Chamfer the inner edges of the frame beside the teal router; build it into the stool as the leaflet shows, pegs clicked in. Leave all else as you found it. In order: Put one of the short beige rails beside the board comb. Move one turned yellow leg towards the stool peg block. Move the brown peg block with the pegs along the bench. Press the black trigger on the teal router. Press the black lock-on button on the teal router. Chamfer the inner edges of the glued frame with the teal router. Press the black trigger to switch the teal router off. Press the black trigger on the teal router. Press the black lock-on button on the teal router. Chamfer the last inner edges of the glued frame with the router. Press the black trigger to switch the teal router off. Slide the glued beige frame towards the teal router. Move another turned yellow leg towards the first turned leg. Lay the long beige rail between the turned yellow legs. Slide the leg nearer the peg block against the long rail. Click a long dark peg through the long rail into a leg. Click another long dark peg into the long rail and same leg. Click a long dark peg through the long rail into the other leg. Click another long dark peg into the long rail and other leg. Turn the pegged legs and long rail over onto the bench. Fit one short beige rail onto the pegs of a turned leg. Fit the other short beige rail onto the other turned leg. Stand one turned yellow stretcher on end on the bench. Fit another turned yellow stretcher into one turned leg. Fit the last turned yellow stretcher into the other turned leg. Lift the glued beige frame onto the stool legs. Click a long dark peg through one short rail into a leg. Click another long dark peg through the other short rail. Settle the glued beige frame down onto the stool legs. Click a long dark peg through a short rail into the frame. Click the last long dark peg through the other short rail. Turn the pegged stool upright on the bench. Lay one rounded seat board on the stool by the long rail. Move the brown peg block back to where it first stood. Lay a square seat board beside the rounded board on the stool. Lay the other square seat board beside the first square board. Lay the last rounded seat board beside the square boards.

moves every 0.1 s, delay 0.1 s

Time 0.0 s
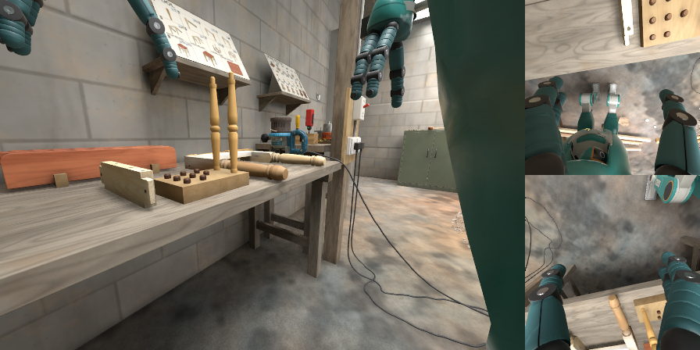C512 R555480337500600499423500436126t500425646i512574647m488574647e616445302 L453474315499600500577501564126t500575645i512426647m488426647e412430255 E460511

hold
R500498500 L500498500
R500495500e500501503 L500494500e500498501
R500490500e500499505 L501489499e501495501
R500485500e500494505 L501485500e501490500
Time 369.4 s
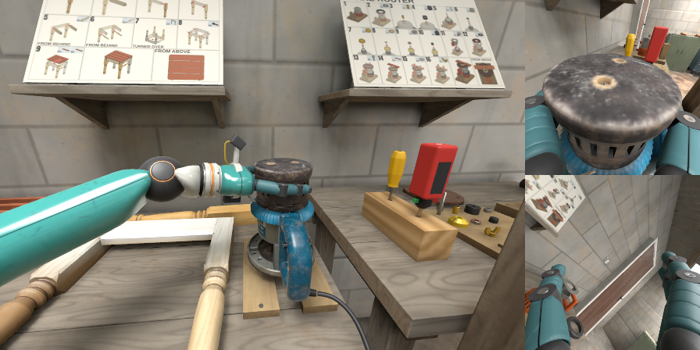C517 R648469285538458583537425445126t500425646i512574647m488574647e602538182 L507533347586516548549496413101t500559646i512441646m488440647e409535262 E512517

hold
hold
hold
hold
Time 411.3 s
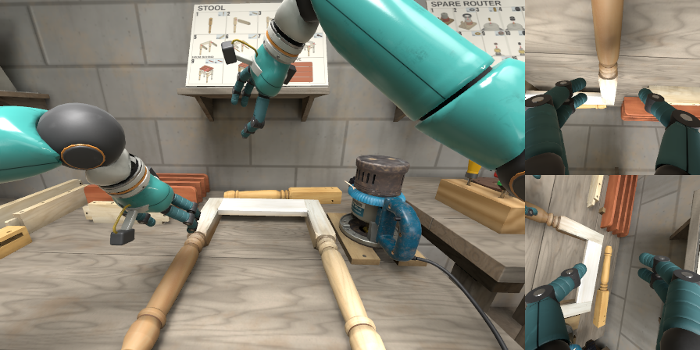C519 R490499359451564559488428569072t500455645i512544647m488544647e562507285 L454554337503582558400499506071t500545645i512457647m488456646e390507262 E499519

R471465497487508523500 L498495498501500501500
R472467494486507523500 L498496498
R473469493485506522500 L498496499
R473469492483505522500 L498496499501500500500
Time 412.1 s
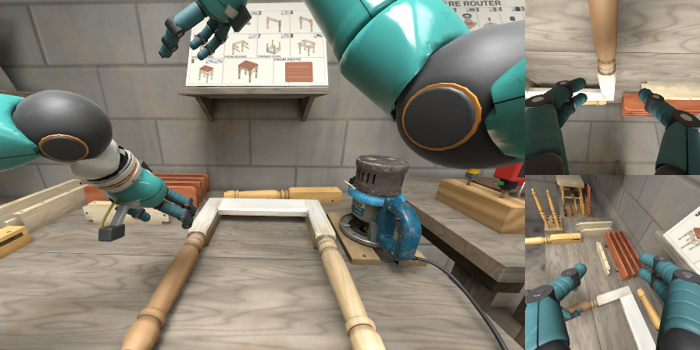C519 R465470353422546542538481591072t500455645i512544647m488544647e539497285 L452550335503581559400498507071t500545645i512457647m488456646e388505260 E499519

R479479487479500518500 L498496498501501501500
R482481487478499517500 L499496498
R488484488478498517500 L499496498
R504492495481498515500 L499496498501500500500
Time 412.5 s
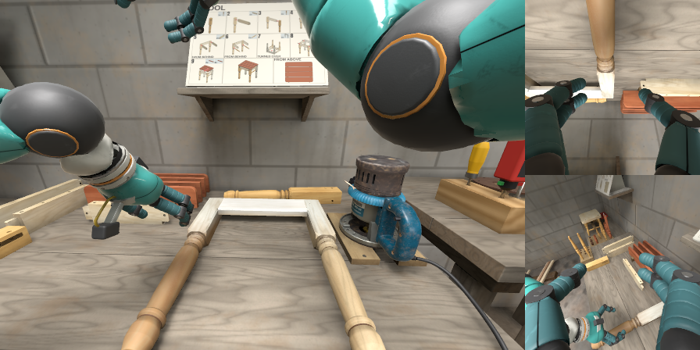C519 R456460347411534529537522590072t500455645i512544647m488544647e530493284 L452548334502580561400497507071t500545645i512457647m488456646e387504260 E499519

R521500503486499512500 L498495499
R536511511496500505500 L498496499
R545520515507501498500 L499496498501501500500
R548525516513502493500 L499496498
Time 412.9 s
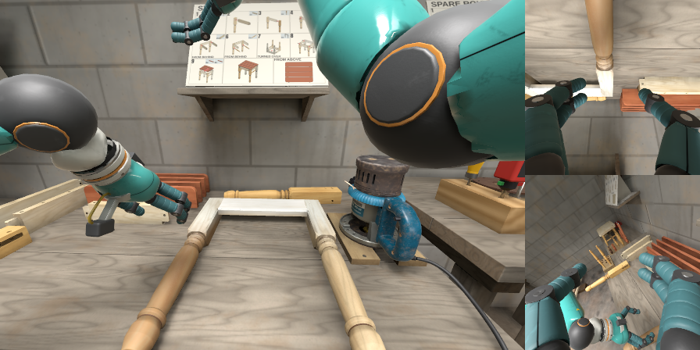C519 R463459348405523521530545584072t500455645i512544647m488544647e532497283 L451546334502579561400497507071t500545645i512457647m488456646e386503259 E499519

R547527513515501490500 L499496498501500501500
R545529510516500488500 L499496498
R545532508517500486500 L499496498501501500500
R544534504517499484500 L498495498
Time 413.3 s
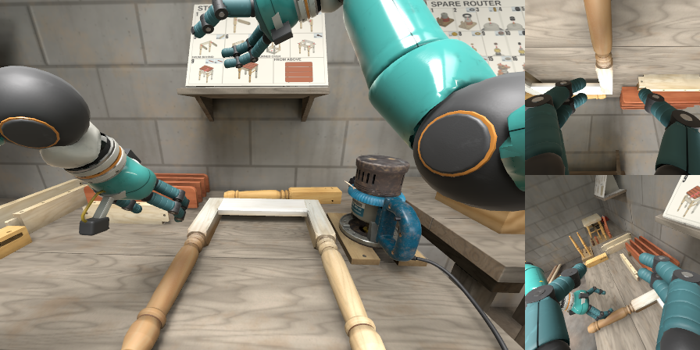C519 R485472353410531530537521591072t500455645i512544647m488544647e545506283 L450544333502578562400496508071t500545645i512457647m488456646e385502259 E499519

R543536501517497483500 L498496497
R542536498516495482500 L499497497501500501500
R539536496514494481500 L499497498
R532530496512495483500 L499497498
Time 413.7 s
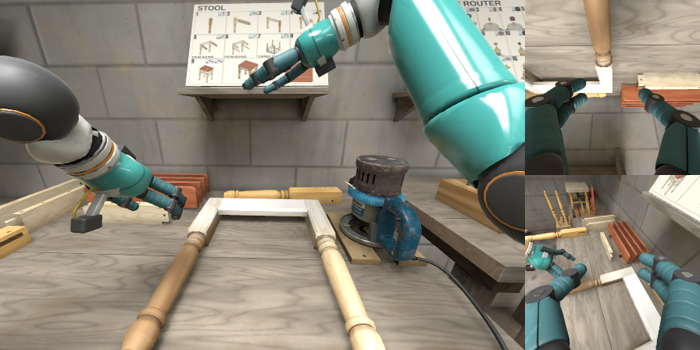C519 R504487354418544537535487593072t500455645i512544647m488544647e560514280 L450542332502577564400496509071t500545645i512457647m488456646e384501258 E499519

R523523497509496487500 L499497499
R512512498504498493500
hold
R500500500500500500500
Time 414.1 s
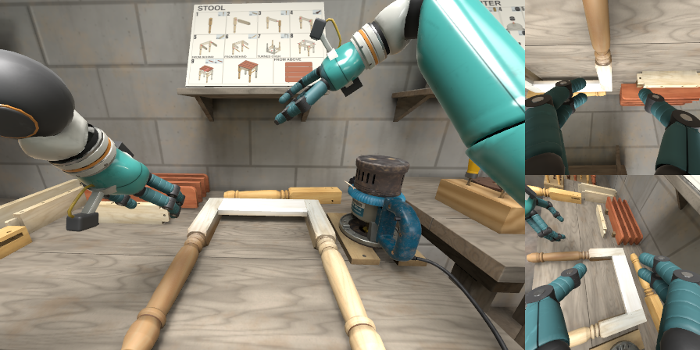C519 R515498353426554540525468591072t500455645i512544647m488544647e569518277 L450541331502577564401495509071t500545645i512457647m488456646e383500258 E499519

hold
hold
B502499507
B506498519
B510497532
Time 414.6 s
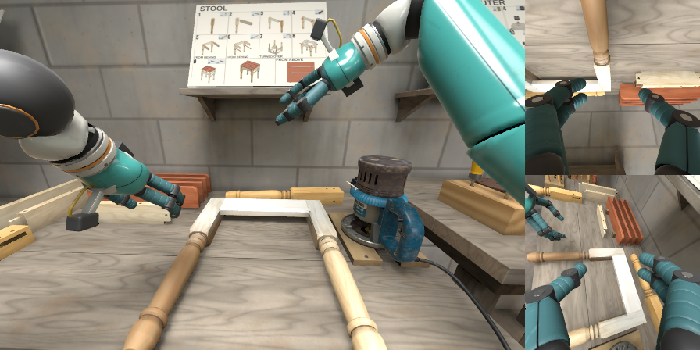C519 R515498353426554540525468591072t500455645i512544647m488544647e569518277 L450541331502577564401495509071t500545645i512457647m488456646e384501259 E499519

B514496544
B517495554
B519494562
B521494568
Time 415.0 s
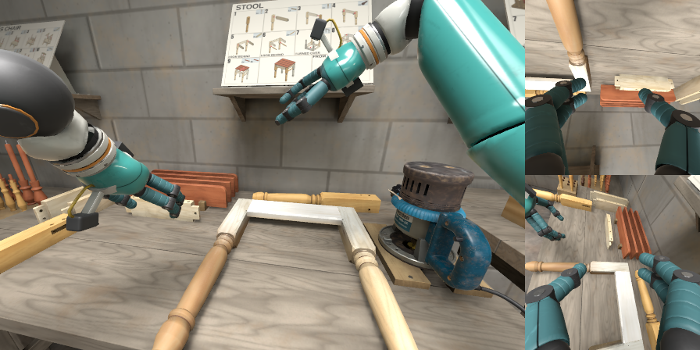C519 R515498353426554540525468591072t500455645i512544647m488544647e570518274 L450541331502577564401495509071t500545645i512457647m488456646e384500260 E499519

B523494572
B523494574
B522494572
B521494566
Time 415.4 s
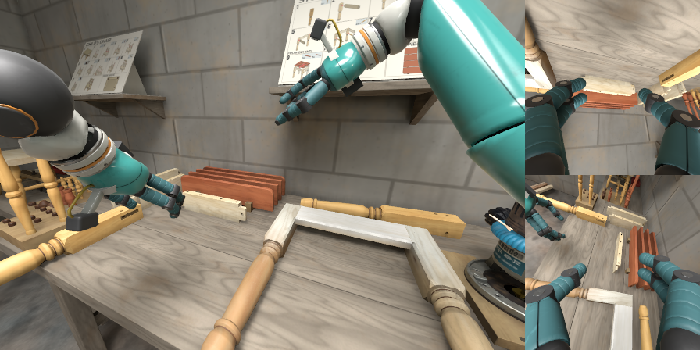C519 R515498353426554539525468591072t500455645i512544647m488544647e570518274 L449541331502577564401495509071t500545645i512457647m488456646e384500259 E499519

B519494561
B516495552
B513496543
B509498531
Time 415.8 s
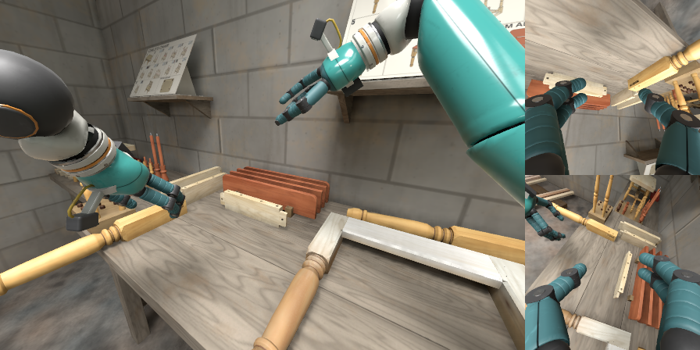C519 R515498353426554540525468591072t500455645i512544647m488544647e570518275 L450541331502577564401495509071t500545645i512457647m488456646e384500259 E499519

B505499518
hold
hold
hold
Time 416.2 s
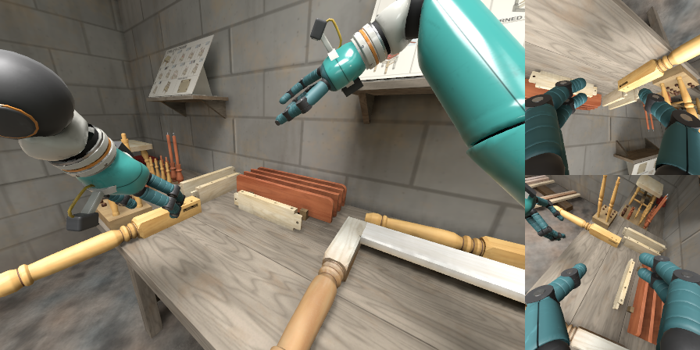C519 R515498353426554540525468591072t500455645i512544647m488544647e569518277 L450541331502577564401496509071t500545645i512457647m488456646e383500258 E499519

hold
hold
hold
hold
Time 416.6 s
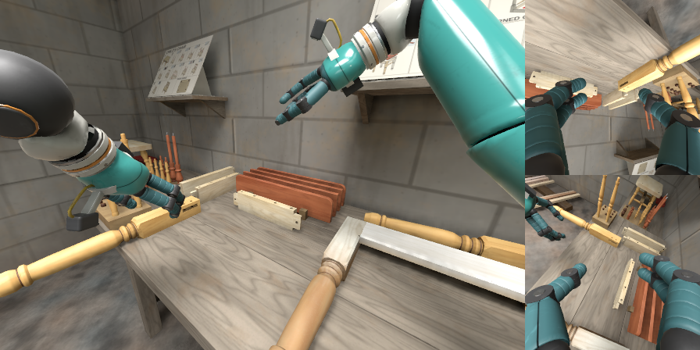C519 R515498353426554540525468591072t500455645i512544647m488544647e569518277 L450541331502577564401495509071t500545645i512457647m488456646e383500258 E499519

hold
R500503500 L500503500
R500513501499500500500e506510502 L500512499499500500500e500512501
R500524501498500500500e510522505 L500522498498500500500e499525503
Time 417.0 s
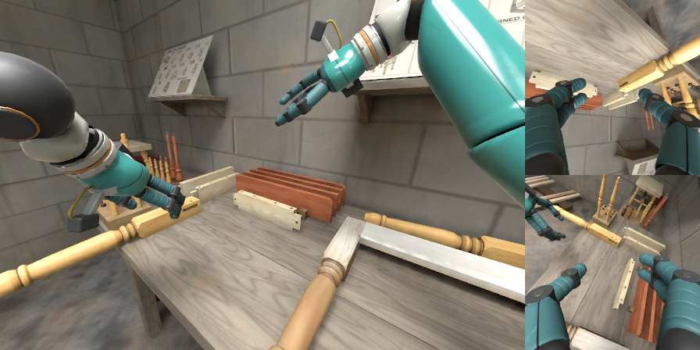C519 R515498353426554540525468591072t500455645i512544647m488544647e569518277 L450542331502577564401495509071t500545645i512457647m488456646e383500258 E499519

R501530501e511530507 L500528498e498532504
R500523500e512527507 L500524501e498530504
R500520499e511525506 L500521501e499528504
R500518499e508523507 L500517501e499526504
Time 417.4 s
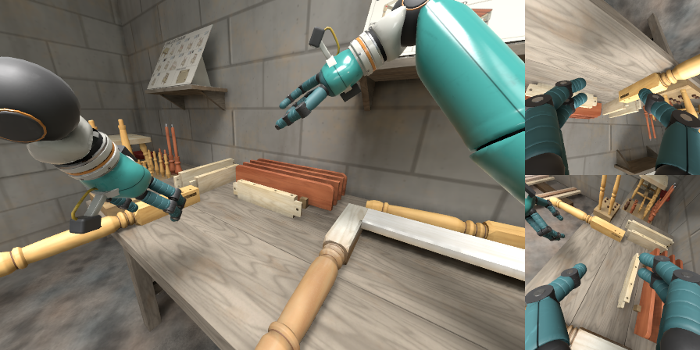C519 R515500354426555539525470592072t500455645i512544647m488544647e574517280 L450543332502578562401496509071t500545645i512457647m488456646e383501260 E499519

R500514500e507520508 L500515501e498524504
R500515500501500500500e508520507 L500516500e499524504
R500513500e509518507 L500514501501500500500e499523503
R500509500501500500500e510514508 L500509501e499521504
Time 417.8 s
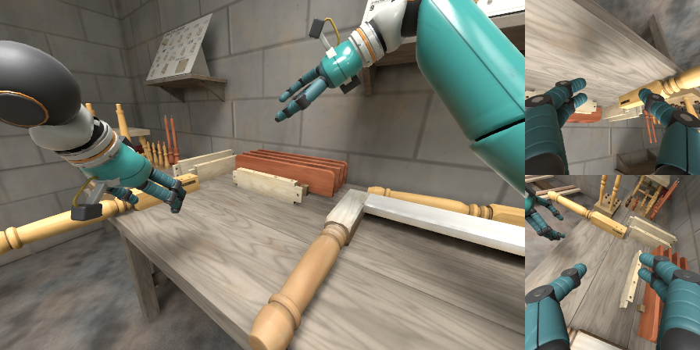C519 R515496355426555539525469592072t500455645i512544647m488544647e577516284 L450539333502578562401496509071t500545645i512457647m488456646e382502263 E499519

R500501500e509505506 L500501502502500500500e499511503
Re505499502
hold
hold
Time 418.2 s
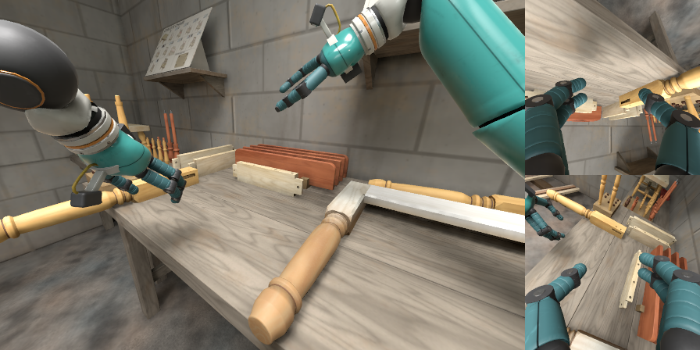C519 R515492356426554540525468591072t500455645i512544647m488544647e581515288 L450535335502577564401495509071t500545645i512457647m488456646e382502265 E499519

hold
R504500496497499503500
R510499490495497503500
R524498486500497493500
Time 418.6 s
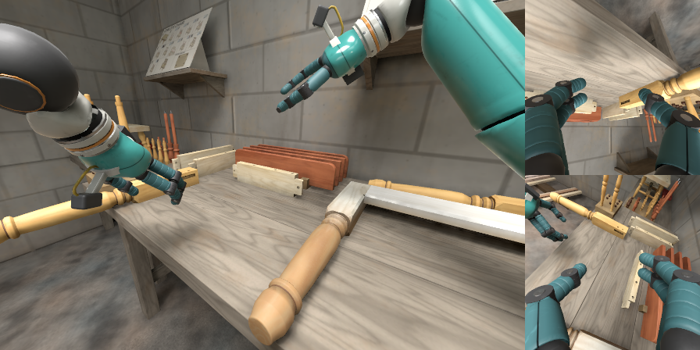C519 R516492354424554537525471593072t500455645i512544647m488544647e581515287 L450536335502577564401495509071t500545645i512457647m488456646e382502265 E499519

R536497483508498482500
R539497483512499476500
R534501488512500475500e536480497
R521512502510501474500e528476501
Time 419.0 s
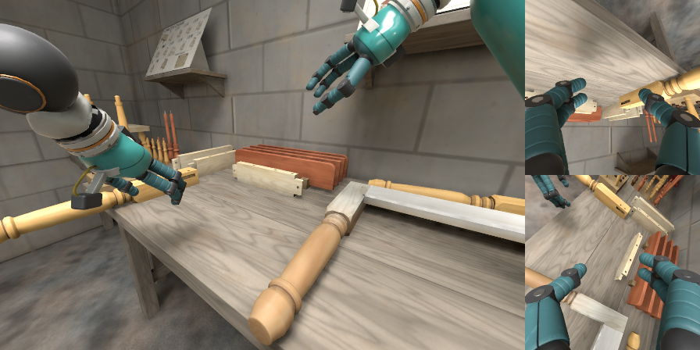C519 R531491348440568543513455588072t500455645i512544647m488544647e592511286 L450536335502577564401496509071t500545645i512457647m488456646e382502265 E499519

R509524517506502473500e510478508
R506529524505503473500
R509531526505503473500
R515529525505503473500
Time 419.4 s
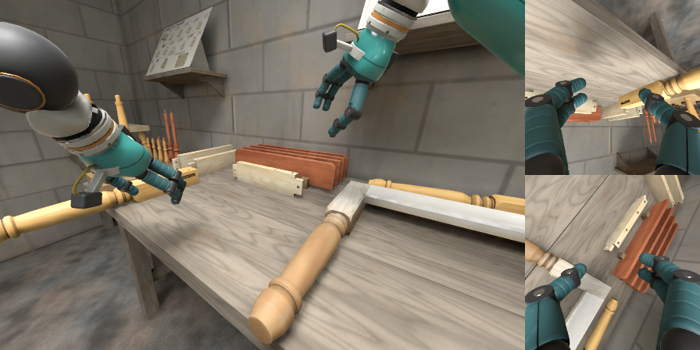C519 R537502355473581552494445583072t500455645i512544647m488544647e599501288 L450536335502577564401495509071t500545645i512457647m488456646e382502265 E499519

R521528524504504473500
R529526524503505473500
R535524523503505473500
R541520520502506474500
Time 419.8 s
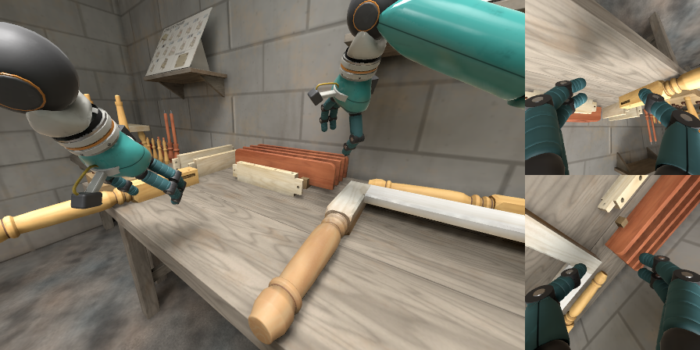C519 R548515366511582557476447581072t500455645i512544647m488544647e596497292 L450536335502577564401495509071t500545645i512457647m488456646e382502265 E499519

R545517517501507476500
R548514514500508479500
R551512511499509482500
R553509508498509485500
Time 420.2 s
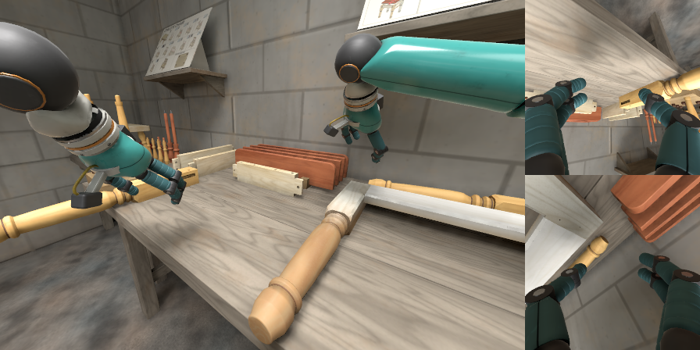C519 R570522373545572554468457584072t500455645i512544647m488544647e597494292 L450536335502577564401495509071t500545645i512457647m488456646e382502265 E499519

R553508505497510487500e508493498
R553507501497512490500
R553505497497513493500
R552505493496514495500
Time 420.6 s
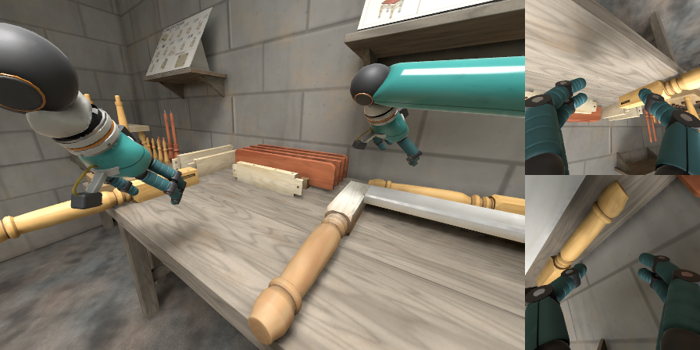C519 R594525374565564541476466591072t500455645i512544647m488544647e601492291 L450536335502577564401495509071t500545645i512457647m488456646e382502265 E499519

R551505490496516498500
R551506486497518501500
R551507483497520504500
R546507479498522508500
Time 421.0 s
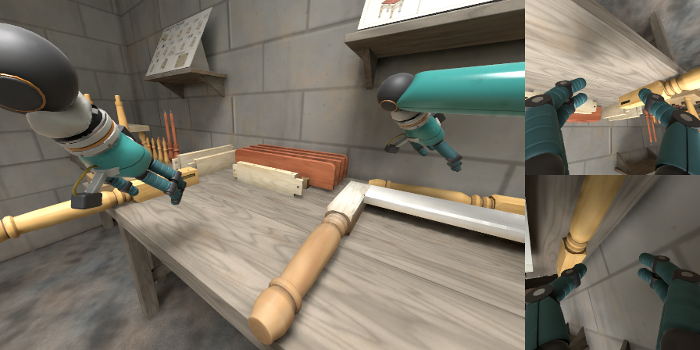C519 R618528369573565519500472596072t500455645i512544647m488544647e604491289 L450536335502577564401495509071t500545645i512457647m488456646e382502265 E499519

R543508475499524511500e509493496
R535509475499524513500
R526508477500522514500
R516507481501518513500
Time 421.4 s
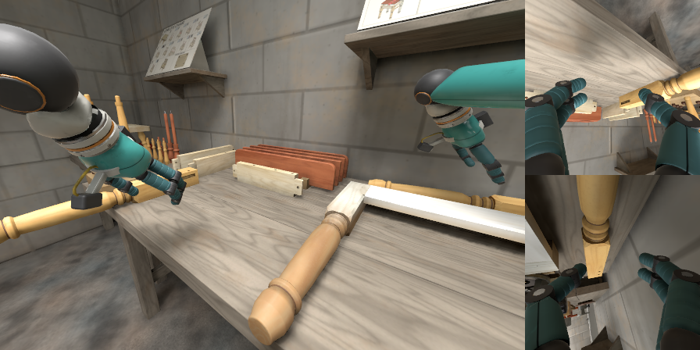C519 R635532357563578493538478590072t500455645i512544647m488544647e607489288 L450536335502577564401495509071t500545645i512457647m488456646e382502265 E499519

R511505486501514510500
R505503493501507505500
hold
hold
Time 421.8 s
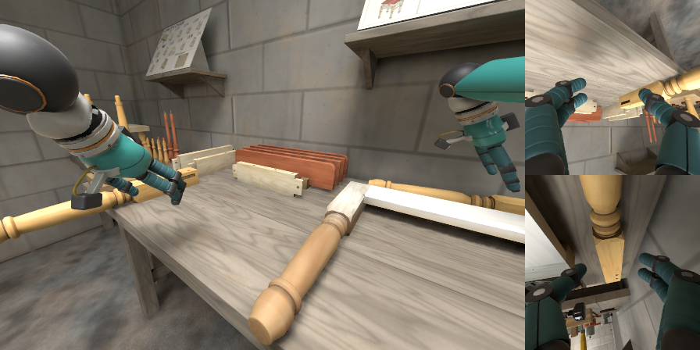C519 R638534352550585484555482581072t500455645i512544647m488544647e609488287 L450536335502577564401495509071t500545645i512457647m488456646e382503265 E499519

hold
E498499
E481490
E452473
E420455
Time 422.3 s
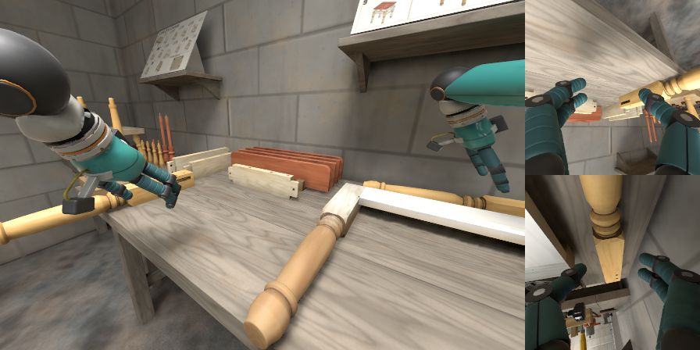C518 R633535358551585487552482584072t500455645i512544647m488544647e606489291 L445536332500577564400495505071t500545645i512457647m488456646e380503260 E497517

E399443
E397442
E416453
E448471
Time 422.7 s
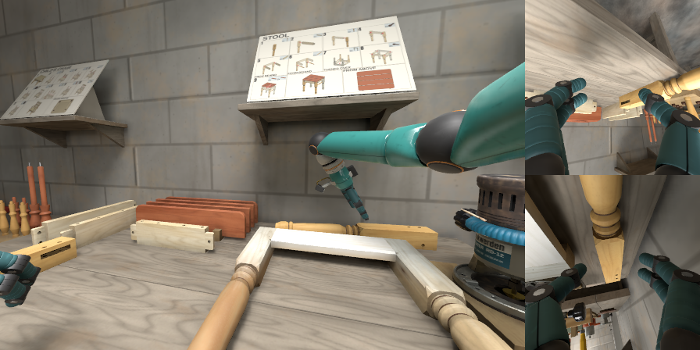C504 R568540400552585509513482597072t500455645i512544647m488544647e571494328 L407542300474577558407495464071t500545645i512457647m488456646e377509208 E473504

hold
hold
hold
hold
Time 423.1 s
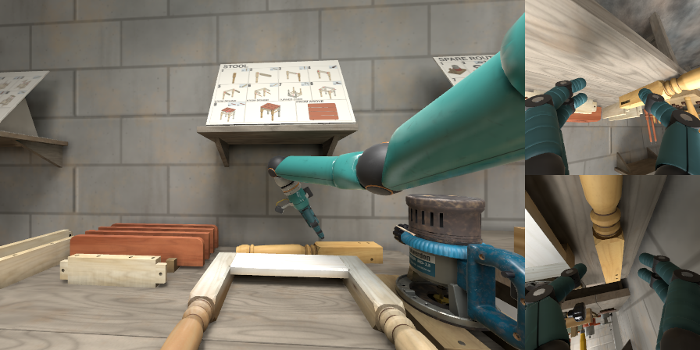C500 R545542407551585515501482598072t500455645i512544647m488544647e557496336 L398544288467577555412495453071t500545645i512457647m488456646e380511192 E466500

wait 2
R502508501
R505517503500500501500
R505524504500500502500
R505525503501500502500
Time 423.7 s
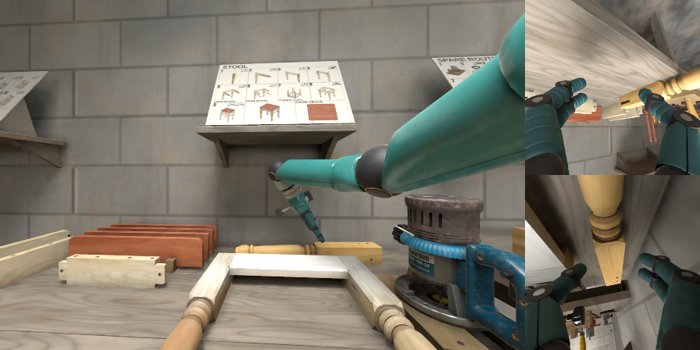C500 R546546408550585515501482598072t500455645i512544647m488544647e557497336 L398544288467577555412495452071t500545645i512457647m488456646e380511192 E466500

R504522502
R502518501
R500516501
R500515501
